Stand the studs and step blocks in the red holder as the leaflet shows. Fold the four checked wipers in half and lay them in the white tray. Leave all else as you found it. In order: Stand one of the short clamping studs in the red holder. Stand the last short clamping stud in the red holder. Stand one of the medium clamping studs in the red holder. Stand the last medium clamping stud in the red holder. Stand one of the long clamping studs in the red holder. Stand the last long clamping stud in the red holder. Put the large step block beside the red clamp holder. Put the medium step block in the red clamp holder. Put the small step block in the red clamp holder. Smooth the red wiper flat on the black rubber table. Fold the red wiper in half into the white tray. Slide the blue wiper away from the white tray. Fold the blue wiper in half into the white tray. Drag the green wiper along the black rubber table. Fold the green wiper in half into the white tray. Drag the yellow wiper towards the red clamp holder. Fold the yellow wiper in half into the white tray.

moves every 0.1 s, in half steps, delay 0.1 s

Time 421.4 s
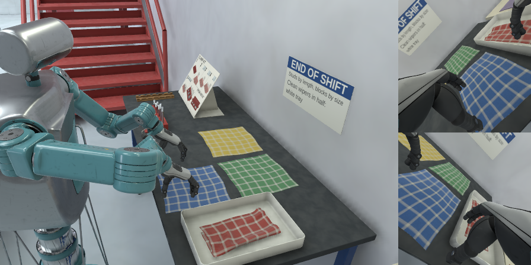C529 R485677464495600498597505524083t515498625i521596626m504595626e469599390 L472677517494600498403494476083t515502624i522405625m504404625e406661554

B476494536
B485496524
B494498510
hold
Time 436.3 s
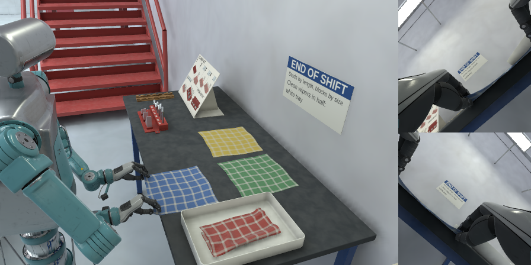C529 R465702469580553528550415518000t516537625i522550626m504550627e438660394 L448702519580553528450585483000t515460625i521448626m503453625e345672546

Rm500491495
Rt501520493
hold
Rm502491496
hold
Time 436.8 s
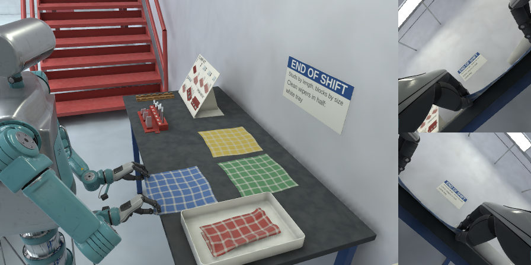C529 R465702469580553528550415518000t517537625i523550626m502550626e438660394 L448702519580553528450585483000t515459625i520447626m503453625e345672546

hold
R500496500 L500498500
R500494500499500501500 L500494500
R503486500498500504500 L501486501499500501500
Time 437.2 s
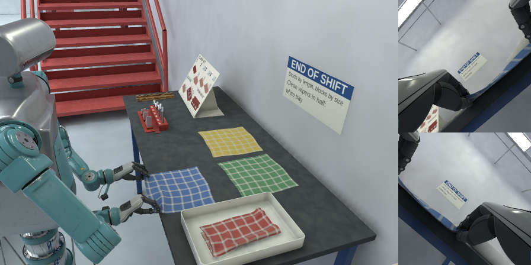C529 R465702469580553528550415518000t516538625i523550626m504547625e438660394 L448702519580553528450585483000t515459625i520447626m503453625e345672546

R504480502498500504500 L503478500498500504500
R507472502498500504500 L506472500497500506500
R508466503498500507500 L508466503498500507500
R511462503498500510500e523476490 L513462505498500510500
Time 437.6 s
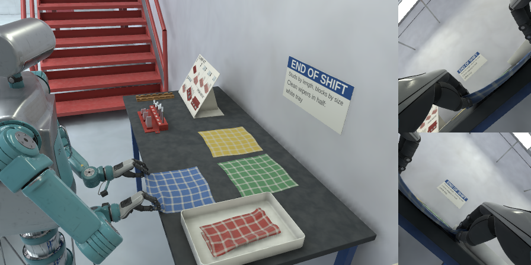C529 R466698469578556527552417519000t516538625i523550626m504547626e440658392 L449698519579555527448583482000t515459625i520447626m503453625e344672547

R515460505497500511500 L517458506497500511500
R521456508495500513500 L520456507495500513500
R524454508494500514500 L521454508494498514500e518498511
R522452509494500514500 L522452507494500514500
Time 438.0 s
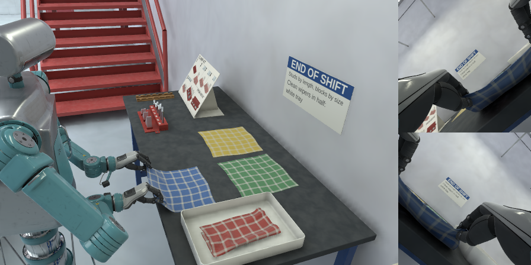C529 R469690471574563526559422521000t516538625i523550626m504547626e445652390 L452690520574562526441578480000t515459625i520447626m503453625e344671548

R524452508495500515500 L524452508495500515500
R521456508497500514500 L521456508497500514500
R518462505497500511500e520472498 L518462505497500511500
R513472505497500508500 L514472503497500508500
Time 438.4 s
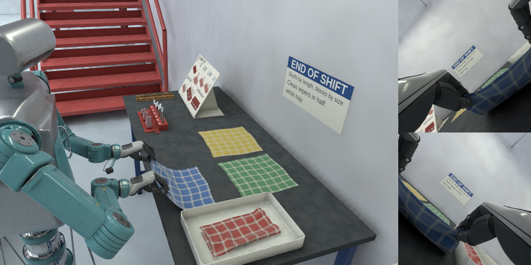C529 R473681472566571523567430524000t516538625i523550626m504547626e449647388 L456681522567571523433571477000t515459625i520447626m503453625e350671550

R508482503497500506500 L510482502497500506500
R504490502 L504492502
L501496501
hold
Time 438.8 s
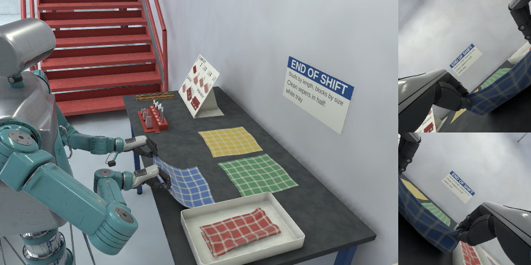C529 R475676473563574522570433525000t516538625i523550626m504547626e452643388 L458677522564574522430567476000t515459625i520447626m503453625e353670551

hold
hold
R504496502500500503500 L503494500500500503500
R508488503498500504500 L507488502498500504500
R513476505498500507500 L513476505498500507500
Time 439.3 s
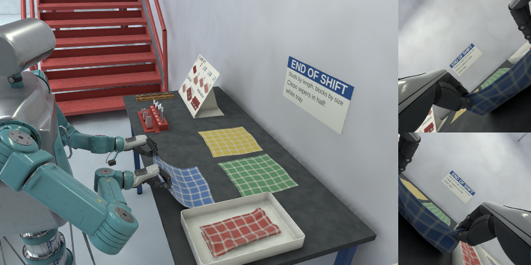C529 R476676473562575522571434525000t516538625i523550626m504547626e452643388 L459676522563575522429566476000t515459625i520447626m503453625e354670551

R517464506497500508500 L518466508498500510500
R525452510495500513500 L527452508495500513500
R531444510495500515500e527458505 L531444510494500514500e566488504
R534440510494500517500e527452508 L534440510494500517500e576482506
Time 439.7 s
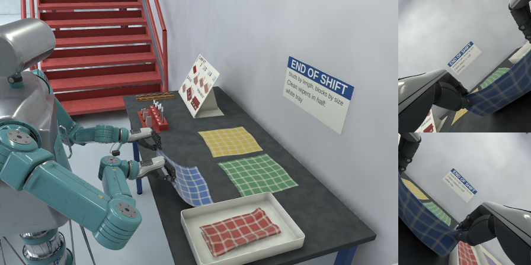C529 R480668475556580520576440527000t516538625i523550626m504547626e455639388 L463668524557580520425560474000t515459625i520447626m503453625e361670551

R532438511494502517500e525454510 L532436511495500518500
R525434512495502515500e523456517 L531434510495502518500
R519432512495504515500e522458521 L528434513495504515500
R514432509495508515500e520460528 L525432512495508515500
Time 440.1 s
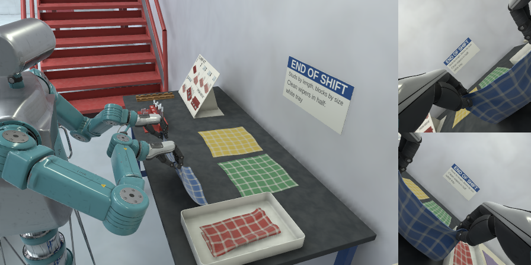C529 R485655477547587516582451528000t516538625i523550626m504547626e460629390 L469655526547587516417549473000t515459625i520447626m503453625e377665552

R505432509496510517500 L522430512495510515500
R497434508497512514500 L518432514497514514500
R488436508495516513500 L516436515498516513500
R481444509497518511500 L512444516497518511500
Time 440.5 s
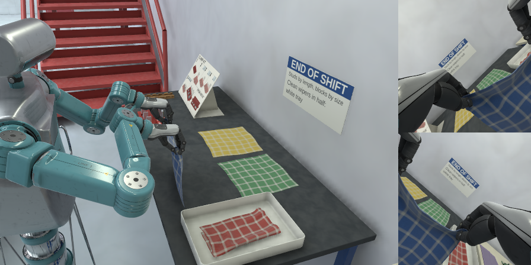C529 R486641478538592510589461523000t516538625i523550626m504547626e464622397 L473641528538592510411540479000t515459625i520447626m503453625e391656554

R474454513498520510500e512460557 L511454517498520510500
R467466517501522507500e515402552 L508466517500522506500
R461476517500524506500e509360549 L506474519500524503500
R458482514500528503500e495356554 L505480520500526503500
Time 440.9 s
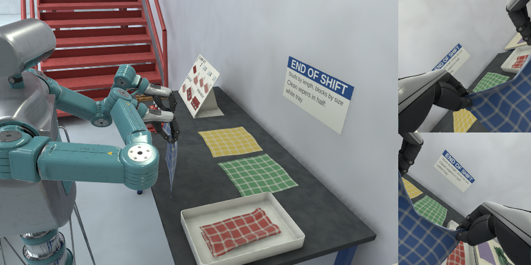C529 R480632481533594504594467509000t516538625i523550626m504547626e467610408 L475632531534594504406534492000t515459625i520447626m503453625e397649557

R457484515500528503500e480378564 L503484519500526503500
R457486518500528503500e472398567 L505486517500526503500e500492511
R457486521500528506500e466416566 L505486517500526503500e501482518
R457486521501528504500e460432566 L504486516501526504500
